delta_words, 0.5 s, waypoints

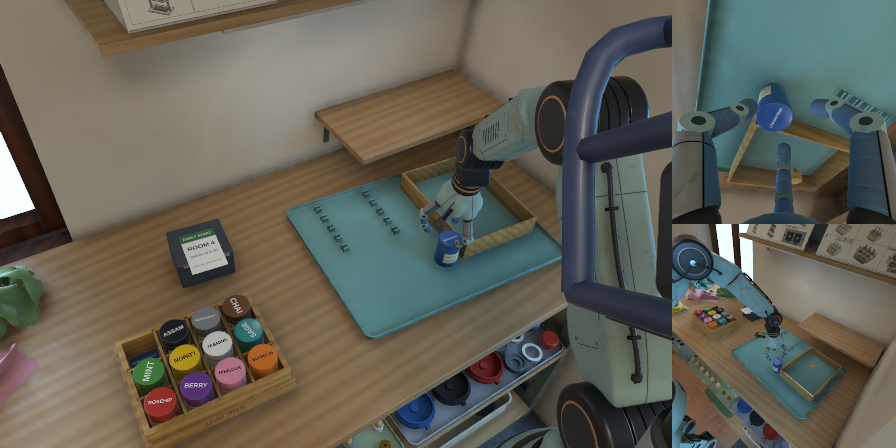R 292 862 858, -3 99 14, -42 -14 90, 65, tips 0 -41 147, 35 21 146, -35 20 146. Base. Camera 974, 4 71 71, 100 -5 0

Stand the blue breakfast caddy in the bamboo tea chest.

R right 17 down 12 away 8 tipaway 0 open 1t500500500i501500500m500500500 B500500500
